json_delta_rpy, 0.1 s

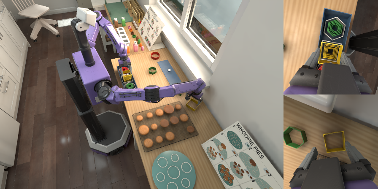R 657 -436 928, 16 7 -99, 37 -93 -1, 94. L 316 45 943, -5 -35 -94, -99 15 -1, 69. Base. Camera -15 -883 1928, 28 53 -80, 89 -46 0

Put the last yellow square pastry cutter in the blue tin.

{"right": {"position": {"x": 0.6, "y": -1.5, "z": -4.9}}, "left": {"position": {"x": -0.4, "y": -0.3, "z": 0.5}, "grip": 0.59}}
